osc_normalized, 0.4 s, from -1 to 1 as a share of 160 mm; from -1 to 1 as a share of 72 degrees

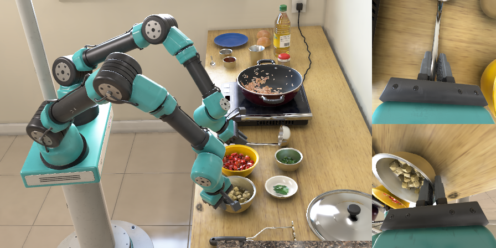R 599 -457 49, 24 24 -94, -67 -66 -34, 8. L 709 -87 23, 71 -3 -70, -9 -99 -6, 15. Camera 535 -1554 1098, -2 83 -55, 100 -2 -8

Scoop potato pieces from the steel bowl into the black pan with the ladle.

[0.000, 0.000, 0.000, 0.000, 0.000, 0.000, 1.00, 0.000, 0.000, 0.000, 0.000, 0.000, 0.000, 1.00]
